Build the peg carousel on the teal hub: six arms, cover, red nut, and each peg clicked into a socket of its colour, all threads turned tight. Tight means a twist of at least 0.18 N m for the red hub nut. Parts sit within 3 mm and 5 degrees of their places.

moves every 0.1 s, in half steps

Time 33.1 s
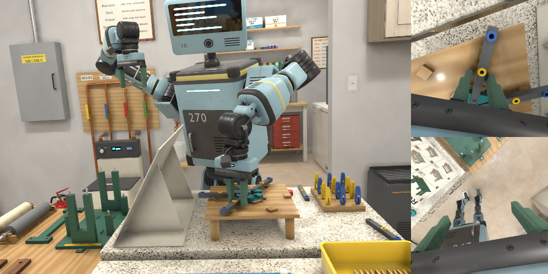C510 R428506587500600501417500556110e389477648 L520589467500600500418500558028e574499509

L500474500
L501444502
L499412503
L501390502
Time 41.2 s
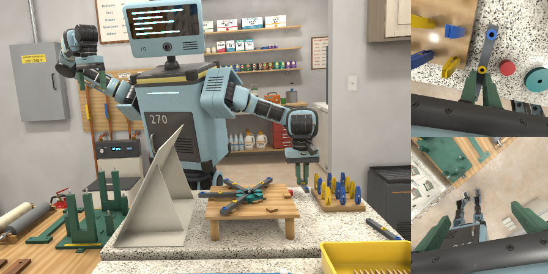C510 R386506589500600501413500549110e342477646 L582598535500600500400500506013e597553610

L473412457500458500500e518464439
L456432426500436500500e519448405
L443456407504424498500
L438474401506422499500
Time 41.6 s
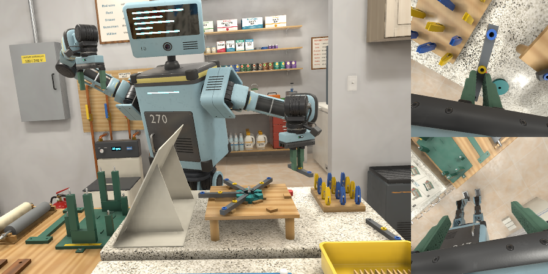C510 R386506589500600500413500549110e342476647 L573583522501600502406501465013e600544591

L437484399506422499500
L437482399505424497500
L435482400506424495500
L435484400506422495500
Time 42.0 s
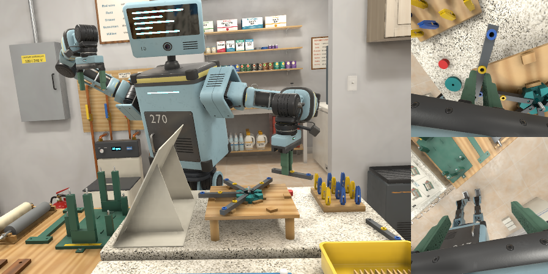C510 R386506589500600501413500549110e342476646 L559580500501600508441507420013e595529564

L436488402506424493500
L441496408506430493500e422418404
L456512430502448495500
L474530459499468498500
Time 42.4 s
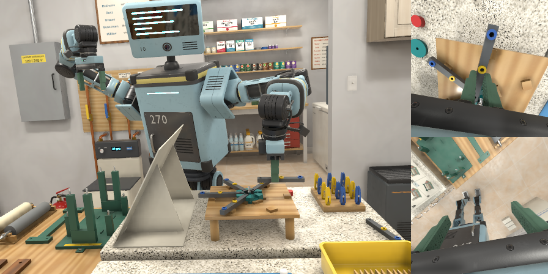C510 R386506589501600501413500549110e342477646 L547579482502599513488513402013e579511543

L489522481498484501500
hold
L500502500
hold
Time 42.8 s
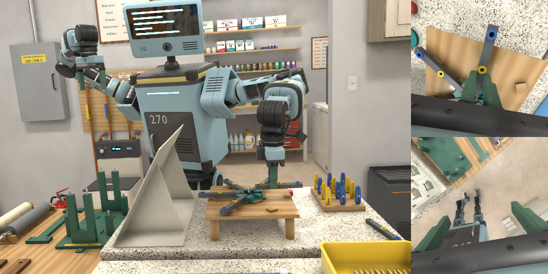C510 R386506589500600500413500549110e342477646 L546582479501599513495513401013e576510541

hold
L500508504
L498516510499502498500
L499514507
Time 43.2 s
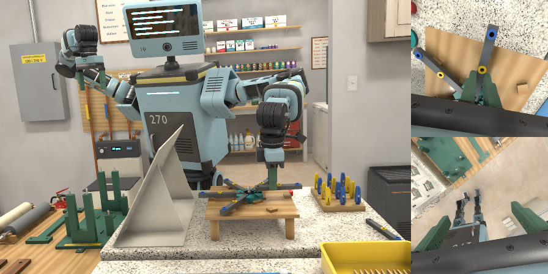C510 R386506589500600501413500549110e342477646 L546584480501599512494512401013e577511541

L499508503
L500506500
L500506500
L501504497
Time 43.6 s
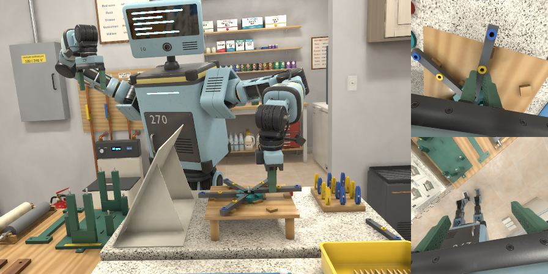C510 R386506589500600501413500549110e342477646 L546585480502599512494512401013e577511541

L501504497498500501500
L502504499491500500500
L500506500485498501500
L500504500487498501500
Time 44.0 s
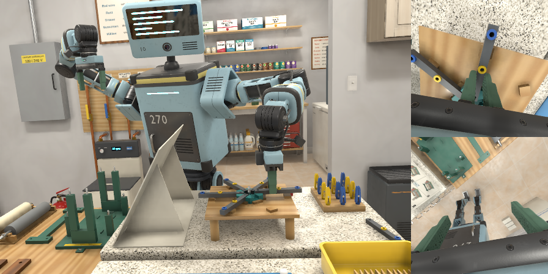C510 R386506589500600501413500549110e342477646 L546586480501600506494506400013e579512543

hold
hold
L499504498496504500500
L501508497491508500500
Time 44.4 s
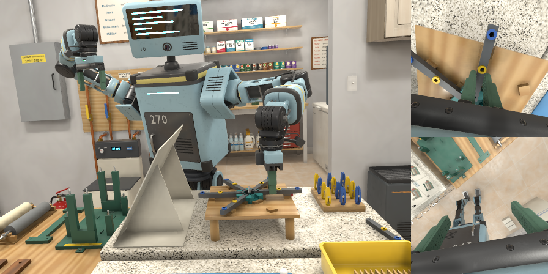C510 R386506589500600501413500549110e342477646 L545587480501600503493503400013e581513545

L502508499
L500506500498502501515
L500504500500500500500
hold
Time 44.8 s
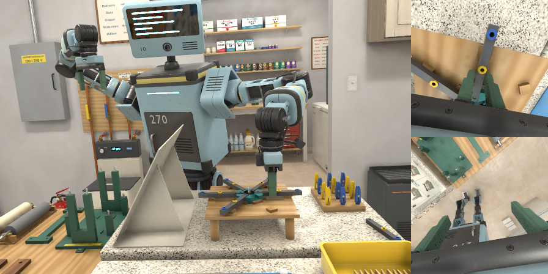C510 R386506589500600501413500549110e342477646 L546588480500600500491500400027e582514546

hold
L503496501
L509478500500508500500
L521460501500518500500
